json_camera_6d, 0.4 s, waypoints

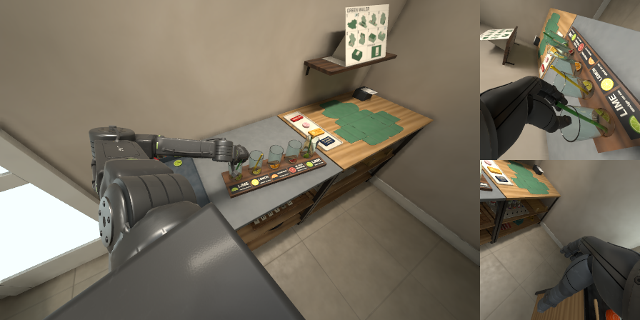R 508 303 98, 0 67 74, 76 -48 43, 81, tips 13 -10 103, 18 89 104, 3 90 105, -11 90 102, -24 88 86. L -5 8 720, -19 39 90, -82 44 -37, 17, tips 13 -24 105, 21 -55 106, 5 -53 105, -8 -34 54, -18 -32 49. Base. Head 50 48. Camera 1586, 0 -67 -74
{"right": {"position": [0.508, 0.303, 0.098], "rotation": [-0.644, -0.570, 0.510, 0.765, -0.479, 0.431], "gripper": 0.081, "thumb": [0.013, -0.010, 0.103], "index": [0.018, 0.089, 0.104], "middle": [0.003, 0.090, 0.105], "ring": [-0.011, 0.090, 0.102], "little": [-0.024, 0.088, 0.086]}, "left": {"position": [-0.005, 0.008, 0.720], "rotation": [0.544, 0.805, -0.237, -0.817, 0.444, -0.368], "gripper": 0.017, "thumb": [0.013, -0.024, 0.105], "index": [0.021, -0.055, 0.106], "middle": [0.005, -0.053, 0.105], "ring": [-0.008, -0.034, 0.054], "little": [-0.018, -0.032, 0.049]}, "base": [0.000, 0.000, 0.000], "head": [0.870, 0.839]}

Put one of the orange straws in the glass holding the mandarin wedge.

{"right": {"position": [0.508, 0.303, 0.098], "rotation": [-0.644, -0.570, 0.510, 0.765, -0.479, 0.431], "gripper": 0.081, "thumb": [0.013, -0.010, 0.103], "index": [0.018, 0.089, 0.104], "middle": [0.003, 0.090, 0.105], "ring": [-0.011, 0.090, 0.102], "little": [-0.024, 0.088, 0.086]}, "left": {"position": [-0.005, 0.009, 0.721], "rotation": [0.543, 0.806, -0.236, -0.817, 0.442, -0.369], "gripper": 0.025, "thumb": [0.013, -0.020, 0.104], "index": [0.020, -0.059, 0.105], "middle": [0.005, -0.058, 0.105], "ring": [-0.008, -0.034, 0.056], "little": [-0.018, -0.033, 0.049]}, "base": [0.000, 0.000, 0.000], "head": [0.870, 0.839]}
